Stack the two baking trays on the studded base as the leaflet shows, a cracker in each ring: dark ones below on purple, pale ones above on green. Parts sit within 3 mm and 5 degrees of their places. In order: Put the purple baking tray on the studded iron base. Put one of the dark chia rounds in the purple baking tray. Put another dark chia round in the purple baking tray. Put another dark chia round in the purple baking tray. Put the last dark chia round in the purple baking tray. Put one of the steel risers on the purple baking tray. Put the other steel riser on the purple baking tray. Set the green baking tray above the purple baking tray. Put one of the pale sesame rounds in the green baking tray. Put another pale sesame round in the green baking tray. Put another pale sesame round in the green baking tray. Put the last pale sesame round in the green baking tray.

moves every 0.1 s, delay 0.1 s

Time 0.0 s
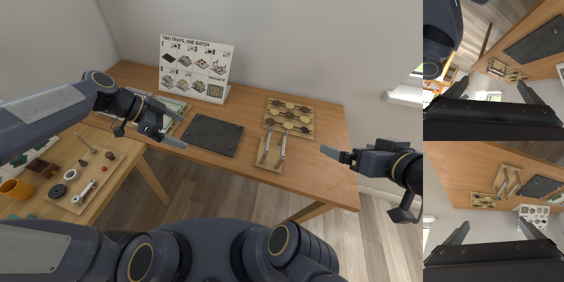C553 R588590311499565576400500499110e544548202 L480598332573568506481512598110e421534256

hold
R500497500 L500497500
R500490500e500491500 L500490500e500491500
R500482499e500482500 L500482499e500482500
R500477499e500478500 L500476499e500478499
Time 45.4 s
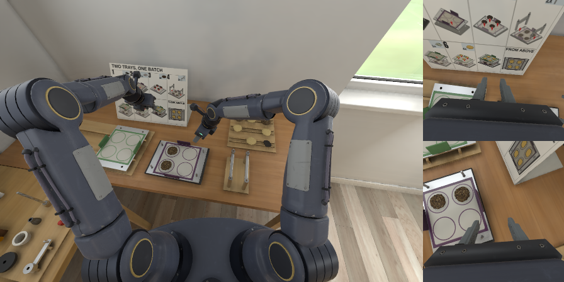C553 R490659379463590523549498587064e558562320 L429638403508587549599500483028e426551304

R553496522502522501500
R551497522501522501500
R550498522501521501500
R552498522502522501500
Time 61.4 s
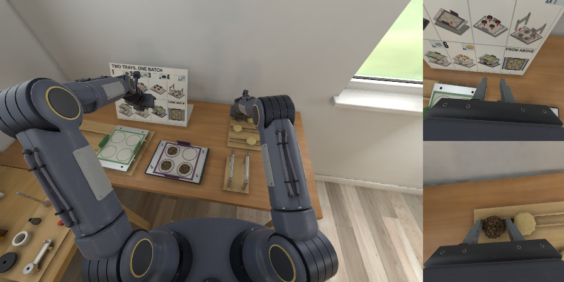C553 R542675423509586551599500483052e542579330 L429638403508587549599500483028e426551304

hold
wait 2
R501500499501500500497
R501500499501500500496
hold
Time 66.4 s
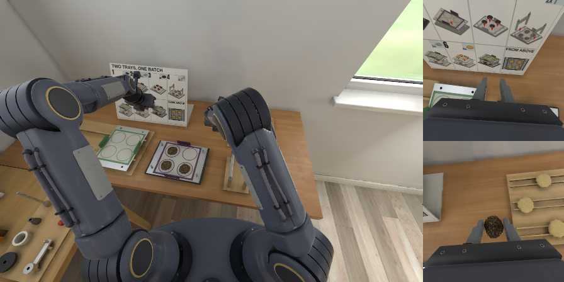C553 R505662391509585551599500483043e512558304 L429638403508587549599500483028e426551304

R464501465
R464502466
R464504466
R464506466
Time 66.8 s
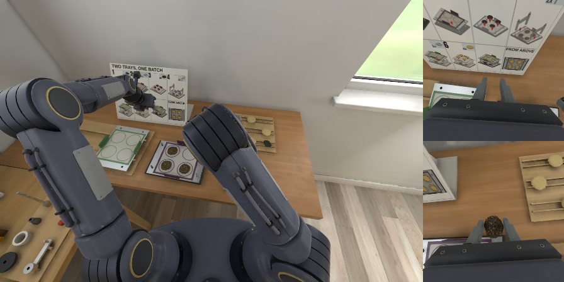C553 R489663376509585551599500483043e499558292 L429638403508587549599500483028e426551304

R465509466
R470512470
R479516479
R488517488
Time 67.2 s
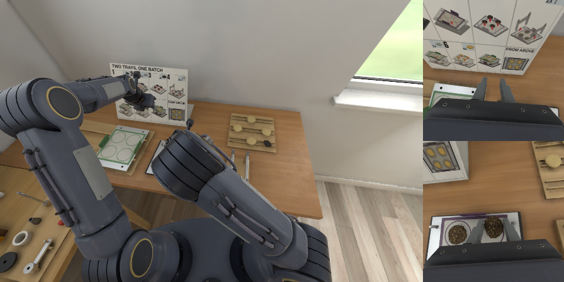C553 R476669364509585551598500483043e489563282 L429638403508587549599500483028e427551304

R496511495
hold
hold
hold
hold
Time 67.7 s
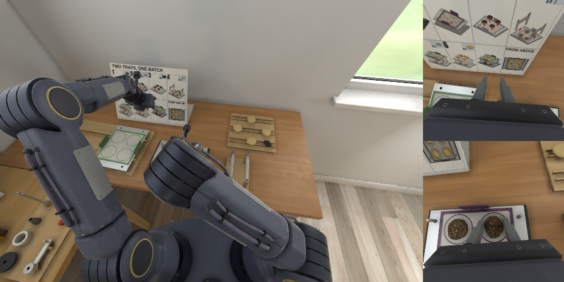C553 R475672363509585551599500483043e488565281 L429638403508587549599500483028e427551304

R501502499
R500505498
R500505498
R500503499
hold
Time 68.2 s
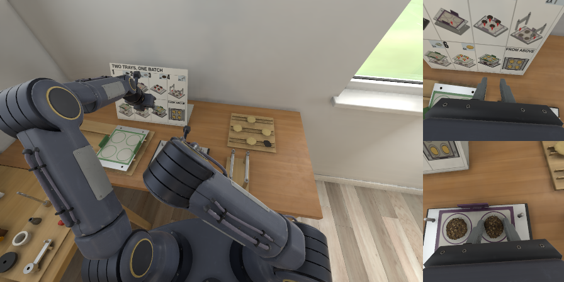C553 R475674363509586551599500483043e487566282 L429638403508587549599500483028e427551304

hold
hold
R501499499500500500521
hold
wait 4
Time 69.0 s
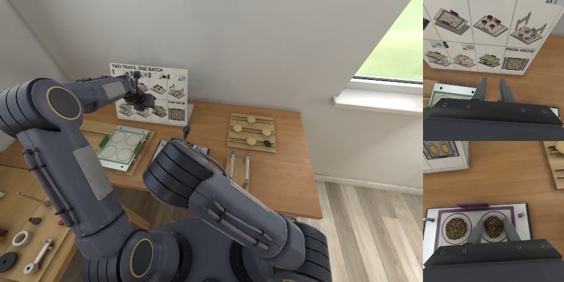C553 R474674363509586551599500483044e487567282 L429638403508587549599500483028e427551304

hold
hold
hold
hold
R501487492500499500500 L501499499500500500508
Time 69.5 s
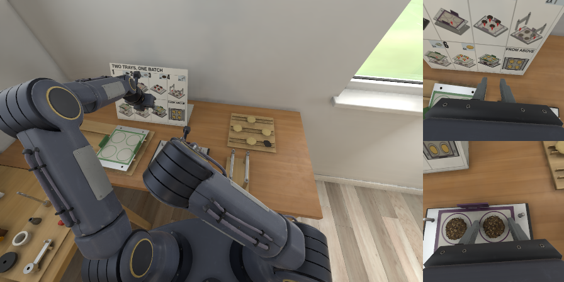C553 R474674363509586551599500483064e487567282 L429638403508587549599500483028e427551304

R500474485500497500500
R503463481500494500500
R508457482500490500500 L503497497
R517456487500487500500 L511493490
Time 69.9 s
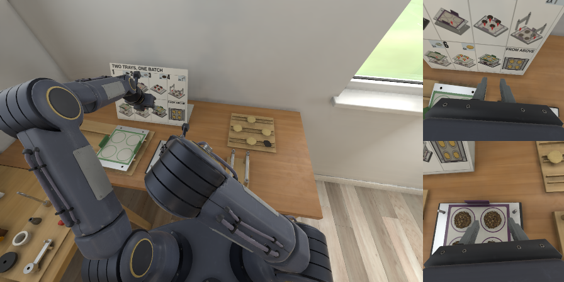C553 R476659356504586552600500492064e495554274 L429638403508587549599500483037e427551304

R526460493499485500500 L521489482
R535465501499484500500 L531490473
R539471508500484500500 L538493467
R541479514500485500500 L539495465
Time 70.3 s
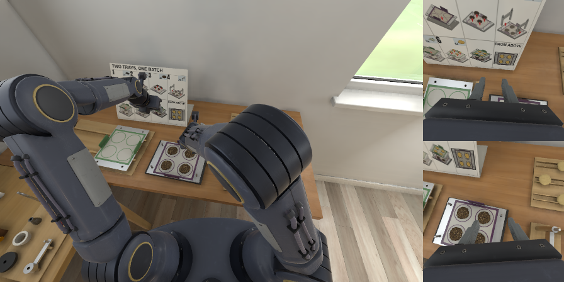C553 R487645355494586551599500513064e513541275 L439635394508587549599500483036e430546299

R542484517500485500500 L540496464499500500500
R544489519499484500500 L541497464
R544491521499484500500 L541498464
R545492523500484500500 L541498464499500500500
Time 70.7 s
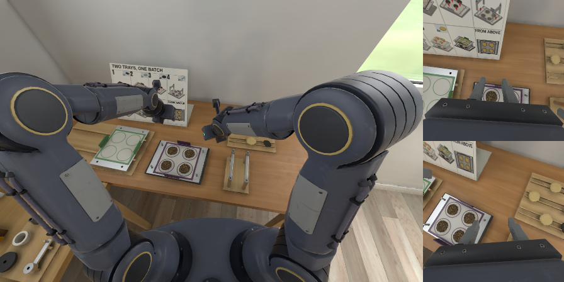C553 R507639365480586546592500539064e548536286 L458633377508587549599500483036e439537286

R544494523500485500500 L540499464
R545496523500485500500 L540499464
R543497522500484500500 L539499465499500500500
R543497522500484500500 L539500464
